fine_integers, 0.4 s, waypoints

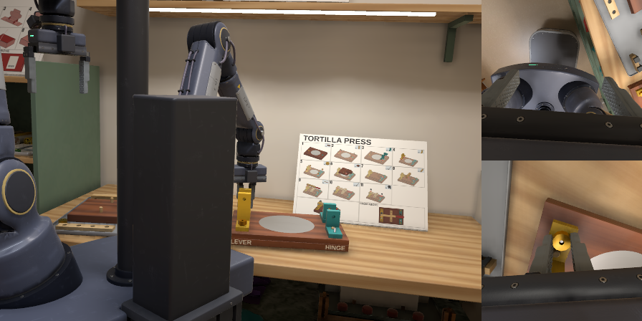R 170 -570 67, 1 1 -100, -50 -86 -1, 22. L 304 -53 404, 0 0 -100, 0 -100 0, 110. Base. Camera -648 466 436, 62 -76 -17, -77 -64 4
16996,-57036,6678,-30232,8167,-66,2224,30422,-5333,40356,-31395,1,27,11000,0,0,0

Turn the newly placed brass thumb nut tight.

16971,-57085,6678,-24111,19998,138,22,30459,-5337,40339,-31399,1,16,11000,3,-1,0
